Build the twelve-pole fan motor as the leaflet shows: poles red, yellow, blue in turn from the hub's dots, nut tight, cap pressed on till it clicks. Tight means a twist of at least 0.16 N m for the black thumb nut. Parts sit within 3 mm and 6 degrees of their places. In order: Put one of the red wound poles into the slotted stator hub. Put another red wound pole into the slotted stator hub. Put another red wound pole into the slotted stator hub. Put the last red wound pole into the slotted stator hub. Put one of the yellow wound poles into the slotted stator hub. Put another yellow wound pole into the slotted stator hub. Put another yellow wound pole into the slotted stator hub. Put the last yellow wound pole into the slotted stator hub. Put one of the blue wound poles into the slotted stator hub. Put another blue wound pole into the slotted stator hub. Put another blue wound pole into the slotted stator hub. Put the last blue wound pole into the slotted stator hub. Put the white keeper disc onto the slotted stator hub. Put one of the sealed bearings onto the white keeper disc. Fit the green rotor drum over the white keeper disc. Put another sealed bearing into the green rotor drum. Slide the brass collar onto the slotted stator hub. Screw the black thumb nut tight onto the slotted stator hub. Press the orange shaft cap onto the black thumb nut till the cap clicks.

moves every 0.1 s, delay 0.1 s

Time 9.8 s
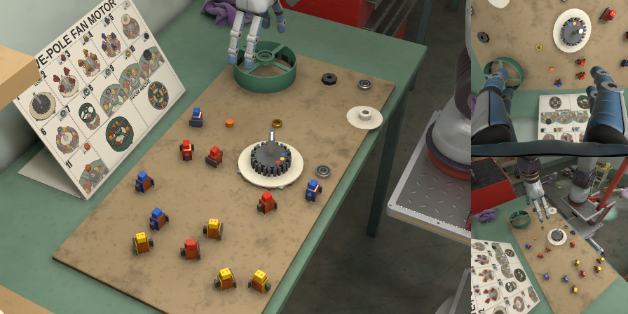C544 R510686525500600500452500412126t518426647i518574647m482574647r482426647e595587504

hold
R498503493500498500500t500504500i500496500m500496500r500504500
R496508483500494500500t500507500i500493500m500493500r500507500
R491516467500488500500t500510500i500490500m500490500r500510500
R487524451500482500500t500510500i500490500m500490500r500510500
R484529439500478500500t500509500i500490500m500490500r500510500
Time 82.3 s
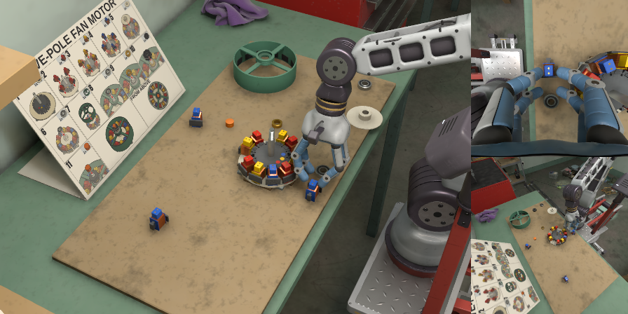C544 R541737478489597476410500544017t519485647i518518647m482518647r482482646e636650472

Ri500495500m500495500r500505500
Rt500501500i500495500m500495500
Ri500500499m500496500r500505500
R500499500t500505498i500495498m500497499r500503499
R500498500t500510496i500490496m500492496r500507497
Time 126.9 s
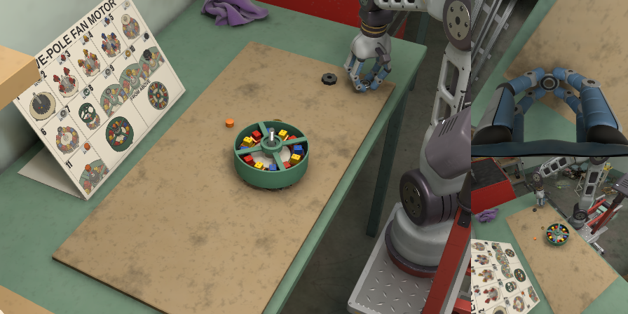C544 R579744567500600500404500472009t519487645i518512646m482513646r482486646e605646484

R493482492t499508497i500486494r500516493
R486476484
R476472472
R467473462
R462474456
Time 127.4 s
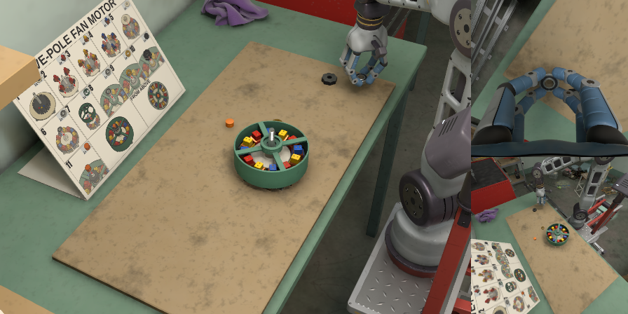C544 R571733559500600500404500472009t519487645i518512646m482513646r482487646e609646474

R460477454
R459479453
R459481453
R459482453
R459483452499499501500
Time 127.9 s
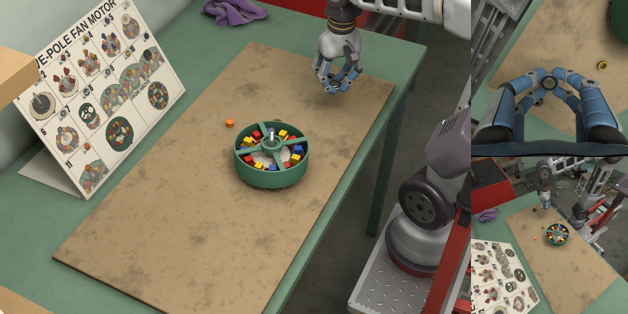C544 R551722535501600501404501472009t519487645i518512646m482513646r482487646e618646469

R458484452
R458484452
R457487452
R458489452
R460495455
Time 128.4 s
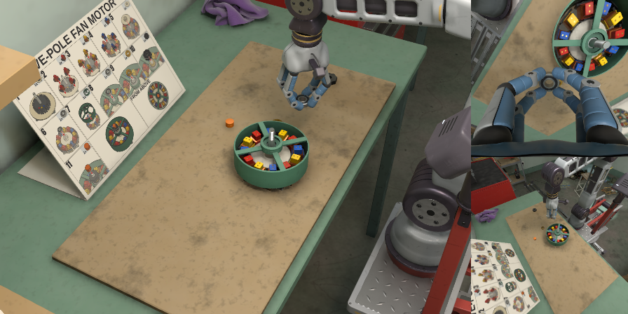C544 R530714511501600501404501471009t519487645i518512646m482513646r482487646e616646476

R465500460
R475505473
R487506485
R495505495
hold
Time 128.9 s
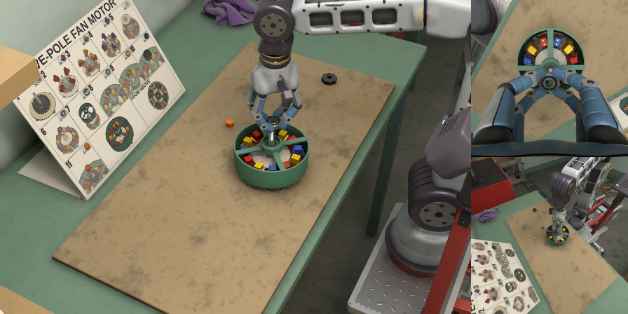C544 R517715496501600500404501471009t519487645i518512646m482513646r482487646e610645479

hold
hold
R500501500499500500500
R500504500
R500510500499499499500
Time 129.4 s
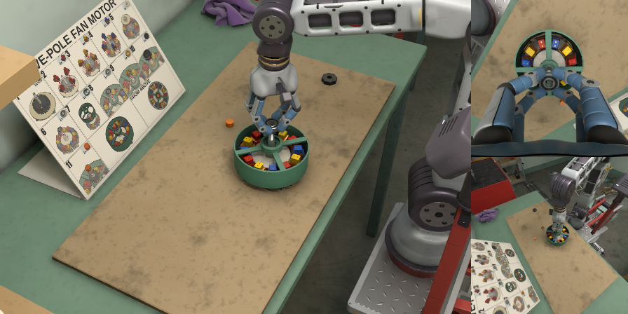C544 R517716496500600499404500471009t519487645i518512646m482513646r482487646e609645479

R500515500
R500519500
R500519500
R500516500
R500510500
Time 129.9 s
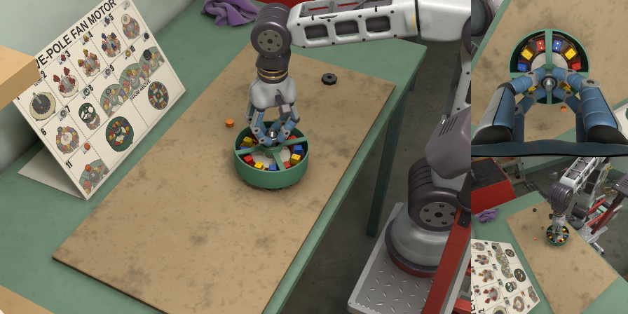C544 R517725496501600499404501471009t519487645i518512646m482513646r482487646e608645479

R500505500
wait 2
Rt500504498i500493497m500493497r500508497
R500500500t500499500i500499500m500499500r500501500
R500499500i500501500m500501500r500499500
R500498500
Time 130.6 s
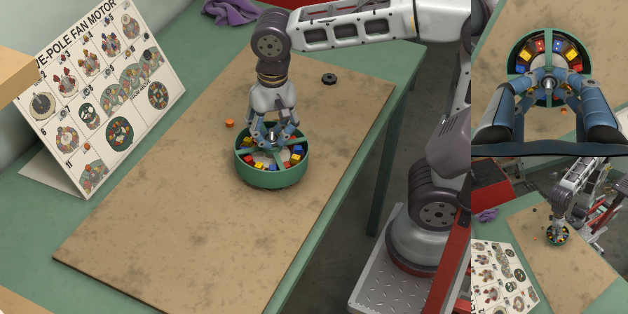C544 R517726496501600499404501471012t519486646i518513646m482514646r482485647e608645479

R500495500t500499500i500500499m500501500r500500499
R500491500i500501500r500499500
R499485502t500495500i500505500m500505500r500495500
R497482507t499489500i500512500m500510500r500490500
R493485522t499484500i500517500m500515500r500485500
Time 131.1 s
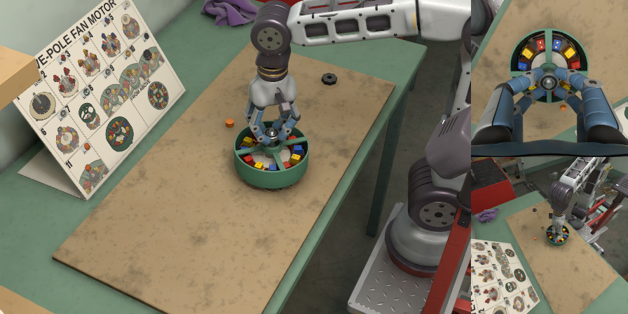C544 R517720497501600499404500471022t519480646i518518646m482519646r482480646e608645479

R490494537500501500500t499486500m500514500r500487500
R492505550i500509500r500491500
R498515556501501500500m500505500
R507523557t500500501
R514528552
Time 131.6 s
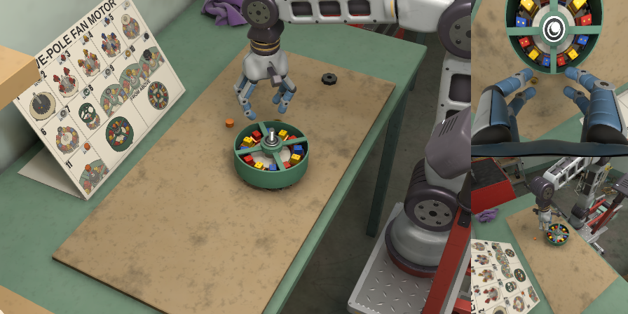C544 R515723521501600498404500472050t518467646i518533646m482532646r482467646e599646483

R517531542
R515532530
R509525516502500501500
R504517506
R501508501
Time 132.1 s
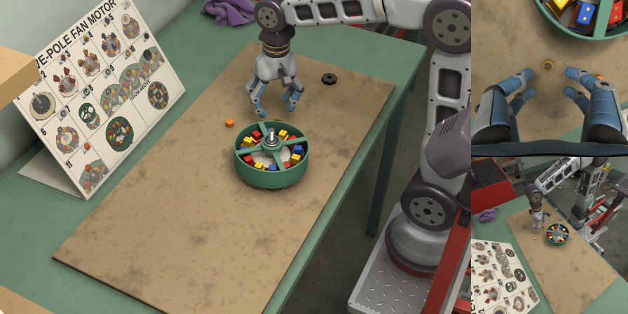C544 R521737535500600500404500472049t518467647i518533646m482533646r482467646e597646486

hold
hold
hold
R501504499t500504500i500497500m500497500r500503500
R501508500499501499500t500507500i500493500m500494500r500507500
R501513500t500510500i500490500m500490500r500510500
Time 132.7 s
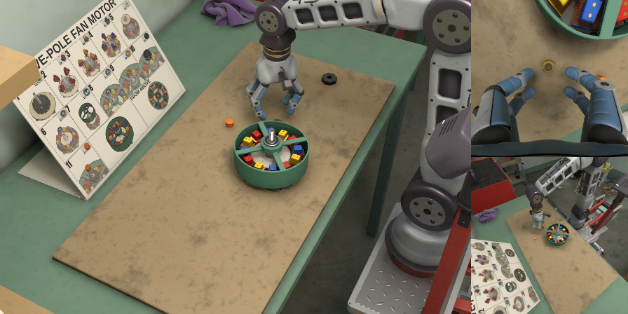C544 R521738535500600500404500472046t518469647i518532646m482532646r482468647e596646486

R500516500t500511500i500489500m500489500r500512500
R500514500t500511500i500489500m500489500r500512500
R500510500t500511500i500489500m500489500r500512500
R500505500t500506500i500490500m500490500r500510500
Rt500500499i500501500m500496500r500505500
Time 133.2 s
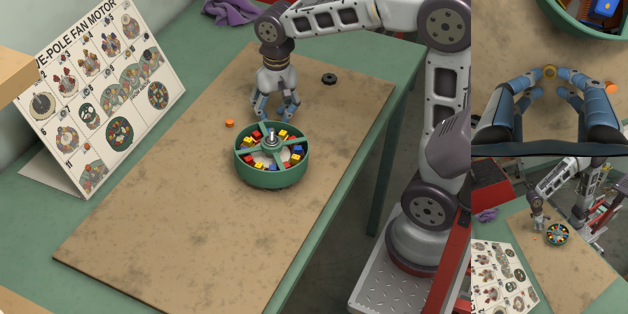C544 R521744535501600499404500473020t518483648i518519647m482516646r482484647e594646488

Rm500496500r500504500
Rt500507497i500493497m500497498r500504498
Rt500512497i500487496m500491496r500509496
Rt500514496i500481494m500488494r500513494
R500501500m500490496
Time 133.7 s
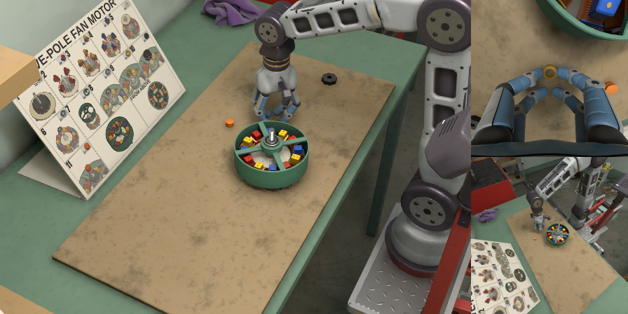C544 R521744535501600499404500473018t518484647i518519646m482508644r482493644e594646488

R500499500i500482494
R500496500
R499490498501499500500
R495477493500495500500
R489465486500490500500
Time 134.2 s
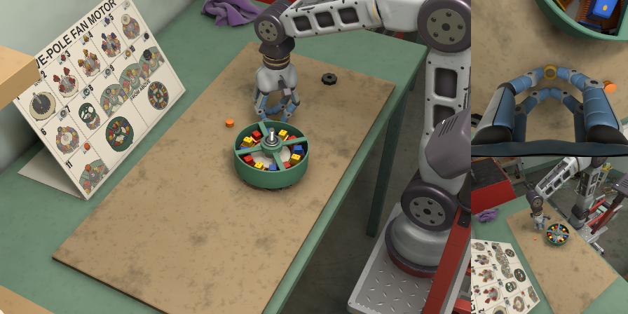C544 R521742534501600500404501472018t518485647i518518647m482506643r482494644e595646487

R482457474500482500500
R478454463500475500500
R480455453500470500500
R487460447499467501500
R497472445499467501500
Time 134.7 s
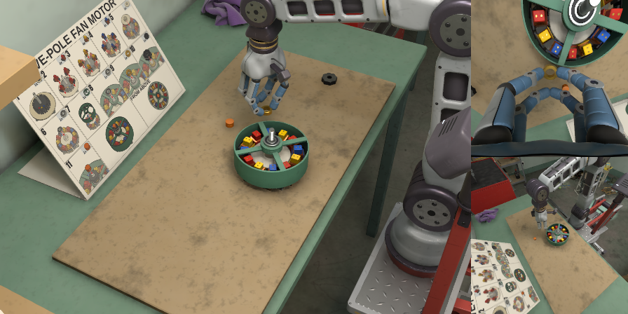C544 R512720517501600500423501437018t518485647i518518647m482506643r482494644e600646482

R504485449499469500500
R506497464499478500500
R504505480499488500500
R502505493
R501503498
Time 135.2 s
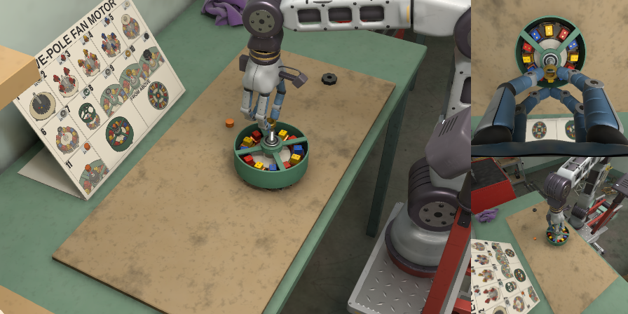C544 R513715498500600500453500412018t518485647i518518647m482506643r482494644e605645480

hold
hold
R500501501
R500503501
R501507501
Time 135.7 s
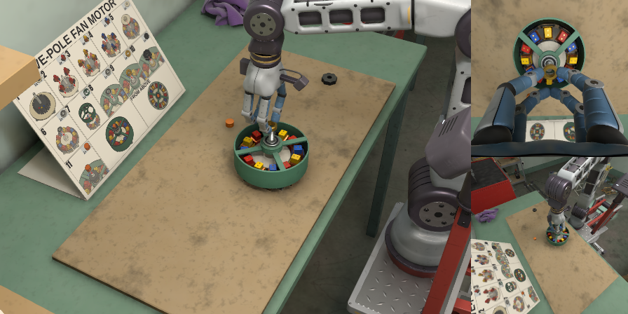C544 R513716499500600499453500412018t518485647i518518647m482506643r482494644e605645480

R501511501
R501516500
R500519500
R500515500
R500510500
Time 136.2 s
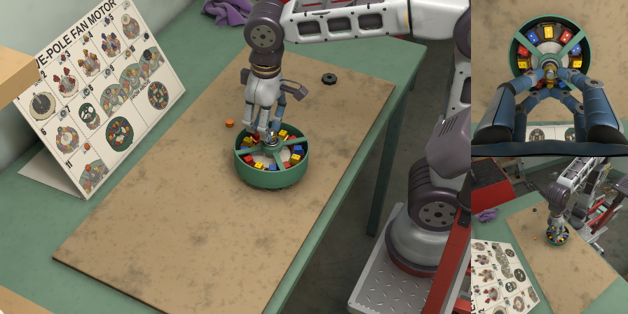C544 R513723499500600499452500412018t518485647i518518647m482506643r482494644e605645480

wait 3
Rt500509497i500486496m500495498r500505498
R500500500t500503499i500495499m500498499r500502499
R500499500t500499500i500501500m500501500r500499500
R500498500
R500496500t500499500m500501500r500499500
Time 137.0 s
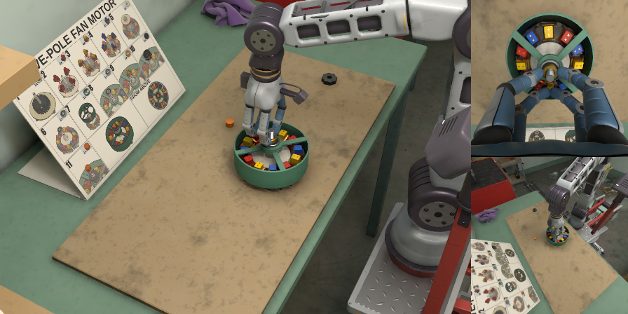C544 R514724499500600499452500412021t518483647i518520647m482508644r482493644e605645480

R500492501i500501500m500501500r500499500
R502484503t500497500i500503500m500503500r500497500
R506477507t500494499i500506499m500509501r500490501
R516474517500499500500t500492499i500508499m500514502r500485502
R525475528500498500500t500491499i500510499m500517502r500482502
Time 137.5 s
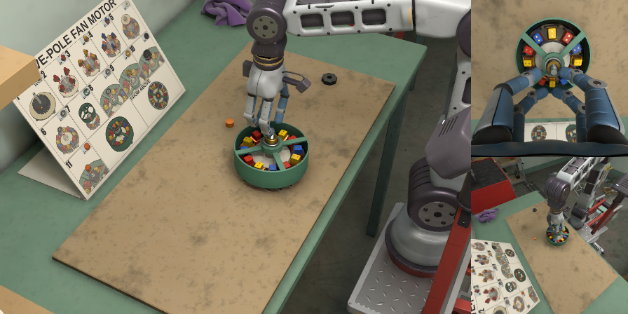C544 R516715502500600499453499412032t518477647i518525647m482515645r482485645e608645479

R533481538500498500500t500490500i500511500m500516502r500483502
R537489544500497499500t500492500m500513501r500487501
R538496548501497499500i500504500
R537501550i500501500
R534506551501498500500i500498500
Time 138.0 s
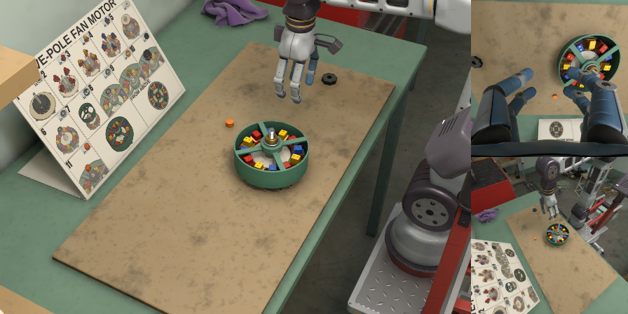C544 R534710524500600499457499410053t518467647i518535646m482533646r482467647e614646474

R532510552501497500500
R530513554501497499500
R527516555501497499500
R524519555
R521522554501498499500
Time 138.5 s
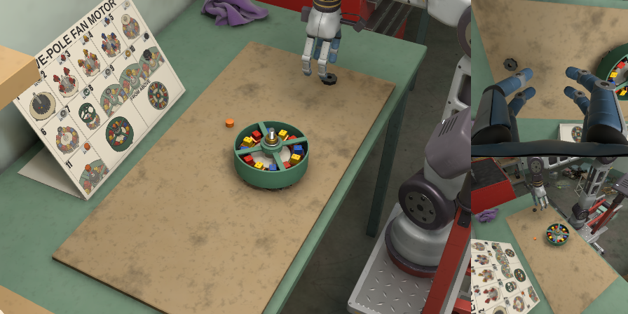C544 R549717551499600499461498408051t518466647i518533647m482533646r482467647e608645478

R519528552501498499500
R516533548501497499500
R512536537
R507536526
R504528514
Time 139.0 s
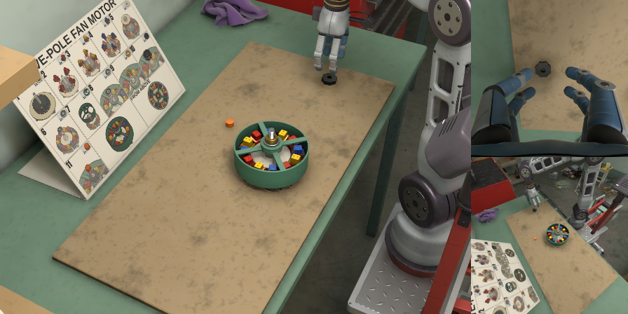C544 R557733572500600499464499407051t518466647i518533647m482533646r482467647e600646492

R501517506
R500507501
hold
hold
hold
R500505499t500504500i500497500m500497500r500504500
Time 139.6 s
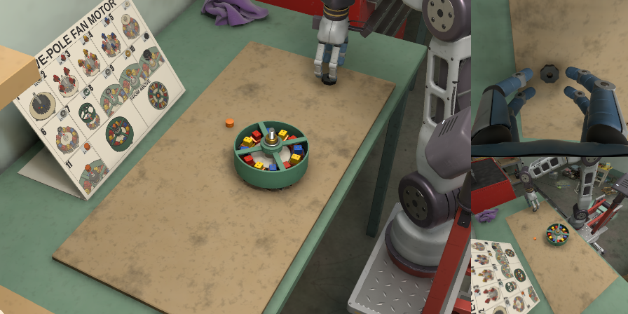C544 R557737574500600499464500407051t518466647i518533647m482533646r482467647e599647494

R500509499500499501500t500507500i500493500m500493500r500507500
R501514499t500510500i500490500m500490500r500510500
R501516499t500511500i500488500m500489500r500511500
R500514500t500511500i500488500m500488500r500512500
R500510500t500511500i500488500m500488500r500512500
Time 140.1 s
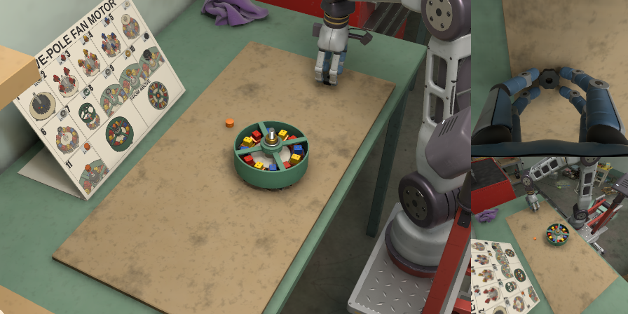C544 R557743573499600499465499406025t518480647i518521647m482521647r482479647e598647495

R500505500t500505500i500495500m500495500r500505500
Rt500505499i500494498m500494498r500506498
Rt500508496i500488495m500489495r500512495
Rt500511495i500484493m500484493r500517493
Rm500486494
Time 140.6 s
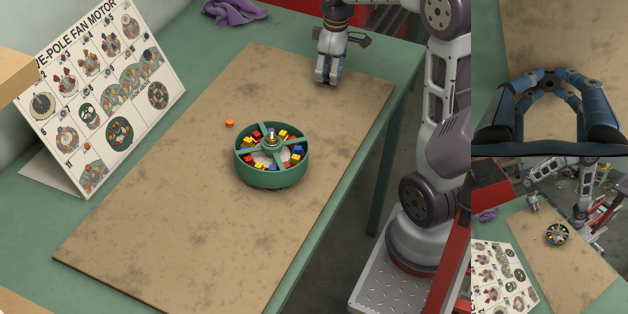C544 R557745573500600500465499406013t518486646i518515646m482515646r482486646e598647496

Rr500514494
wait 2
R500500500
R500498500
R500495500
R499491499
R496484493501497500500
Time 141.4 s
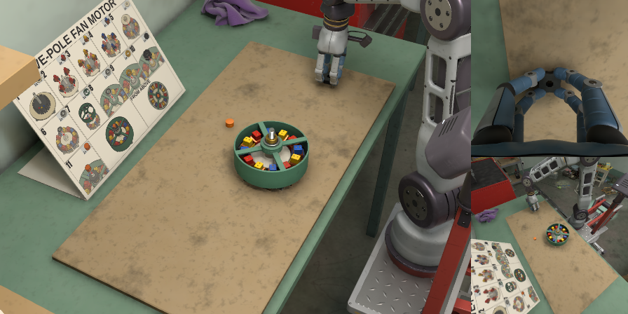C544 R557743573500600499465499406012t518486646i518514646m482515645r482486646e599647495

R492477484501493500500
R485473470500487500500
R479474460499482500500
R475475453499479500500
R474477450500478500500
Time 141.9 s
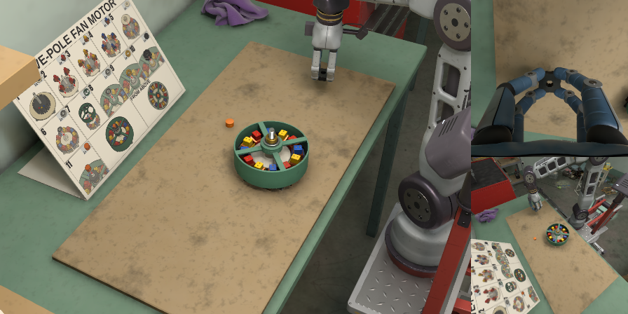C544 R549730557500600500488500401012t518486646i518514646m482515645r482486646e604646484

R473479448500477500500
R473480447499477500500
R473481448499477500500
R473482448499477500500
R472484447499477500500
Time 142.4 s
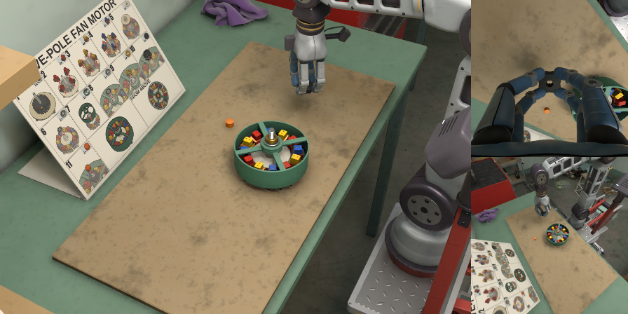C544 R535720531500600501528500404012t518486646i518514646m482515645r482486646e611646476

R472485447499477500500
R472486446499476501500
R472488447499476500500
R474494451499478500500
R477500458499482500500
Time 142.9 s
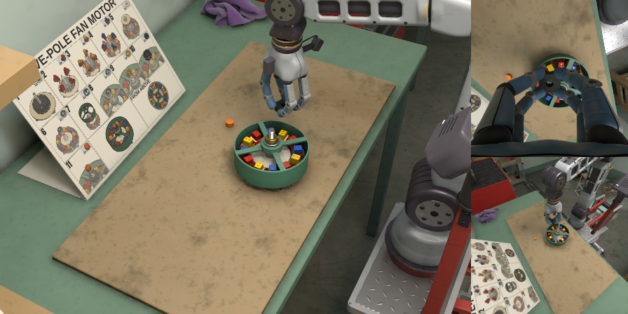C544 R521714504501600501564500423012t518486646i518514646m482515645r482486646e612646478

R485504472499488501500
R491506485499493500500
R497504494
hold
R500500500499500501500
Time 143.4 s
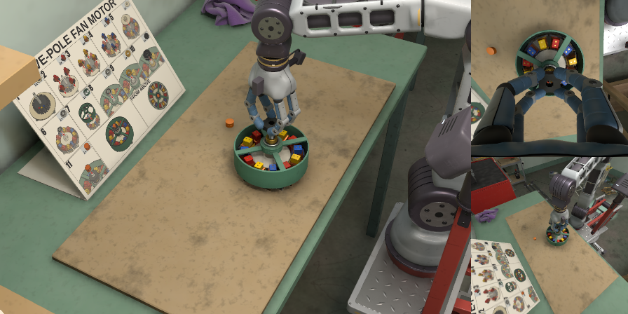C544 R517716496501600500573500432012t518486646i518514646m482515645r482486646e609645479

hold
hold
R500502500
R500504501500501500500
R500507501
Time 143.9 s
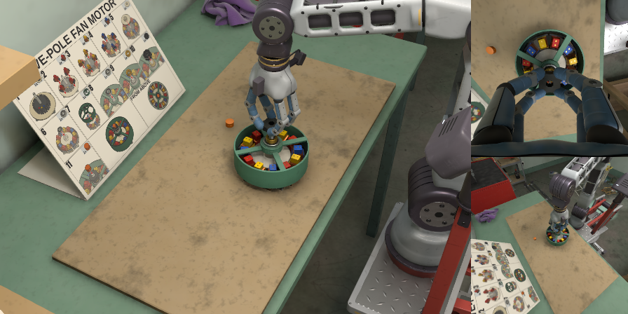C544 R517716496500600499573500431012t518486646i518514646m482515645r482486646e610645479

R501510500
R501511500
R500509500501502500500
R500505500501512500500
R500502499500525500500
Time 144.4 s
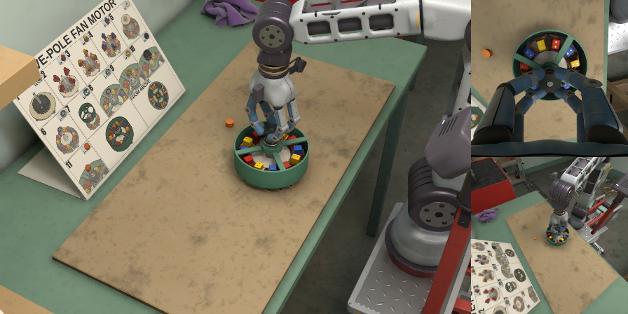C544 R517721496500600500568500427012t518486646i518514646m482515645r482486646e609645479

R500501500500541500500
R500501500500553500500
R500501500500558500500
R499500500500560500500
R499500500500561500500
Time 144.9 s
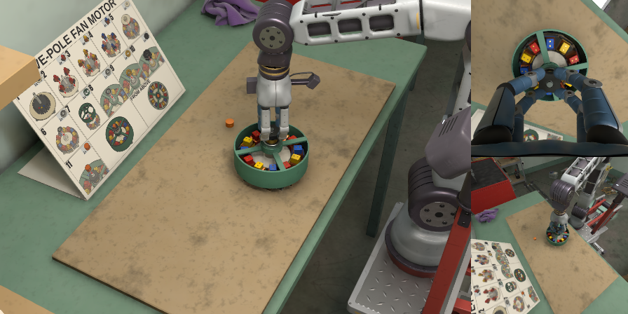C544 R517721496500600500486500401012t519486646i518514645m482515645r482486646e609645479

R499501500500561500500
R499501500500560501500
R499500500500560501500
R499500500500560500500
R499501500500561500500
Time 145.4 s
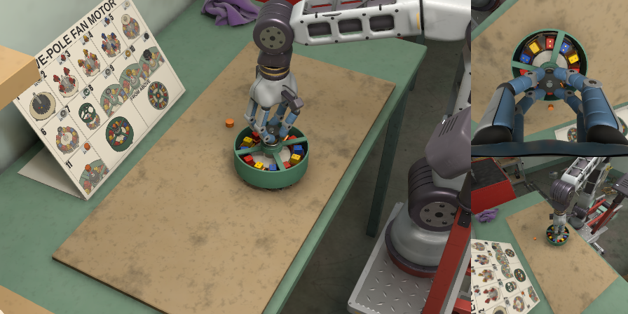C544 R517721496500600500407500464012t519486646i518514645m482514645r482486646e609645479

R499501500500561500500
R500500500500560501500i501487495m501487495r501514494
R500500500500560501500
R500501500500561500500
R499500500500561500500
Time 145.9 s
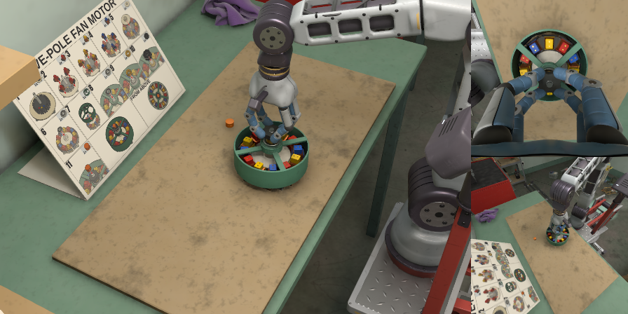C544 R517721496500600500424500565012t519486646i518514645m482514645r482486646e609645479

R499500500500560500500
R500501500500560501500
R500501500500560500500
R500500500500561500500
R500500500500561500500
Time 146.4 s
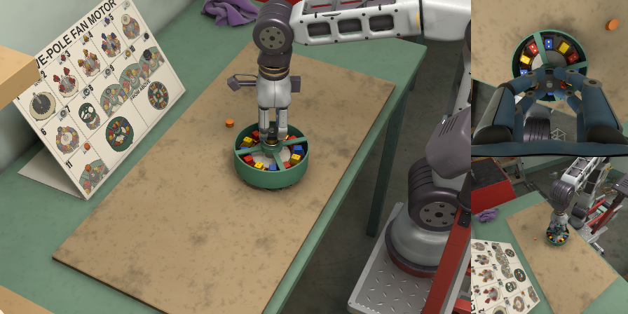C544 R517721496501600500520500598012t519486646i518514645m482515645r482486646e609645479

R500500500500561500500
R500500500500560500500
R500500500500560500500
R500500500500558500500
R500500500500548500500
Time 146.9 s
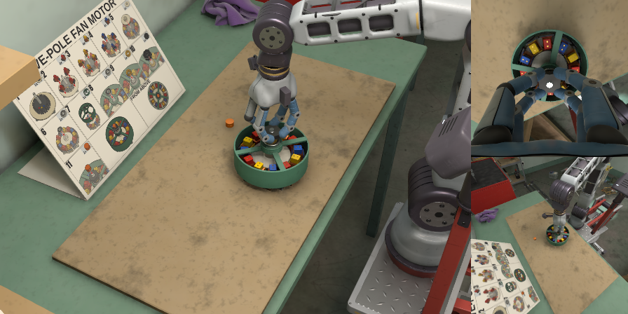C544 R517721496500600500595500531012t519486646i518514646m482515645r482486646e609645479

R500500500500536500500
R500500500500520500500
hold
hold
Rt499510496i501487495m501487495r501514495
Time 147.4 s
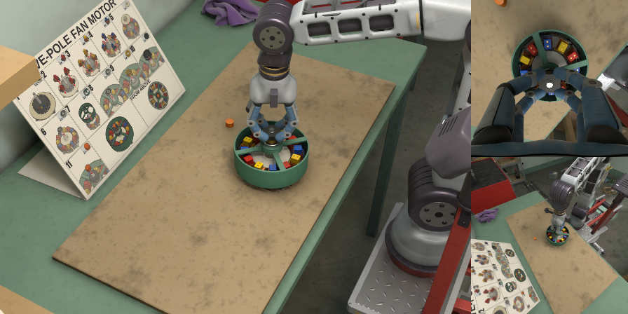C544 R517721496500600500600500498012t518486646i518514646m482515645r482486646e609645479

Rt499507497i501490496m501490496r501510496
Rt500503499i500497499m500497499r500504499
R500499500500499500500t500499500i500501500m500501500r500499500
R500499500500497500500
R500500500500496500500t500499500
R500500500500496500500t500499500i500501500m500501500r500499500
R500500500500494500500t500497500i500502500m500503500r500497500
R500500500500482500500t500492500i500507500m500508500r500493500
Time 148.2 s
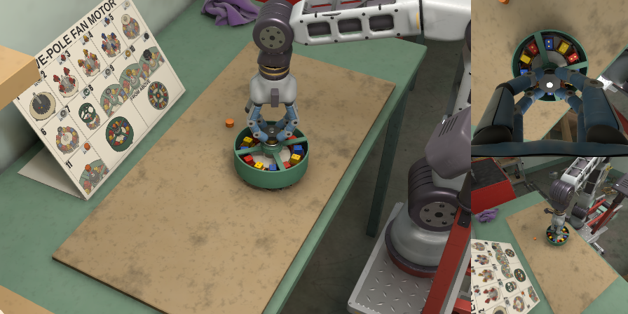C544 R517721496500600500600500504017t519484646i518517646m482517646r482483646e609645479

R500500500500469500500t500491500i500508500m500509500r500492500
R500500500500456500500t500495500i500506500m500506500r500495500
R500500500500447500500m500502501
R500500500500442500500
R500500500500441500500
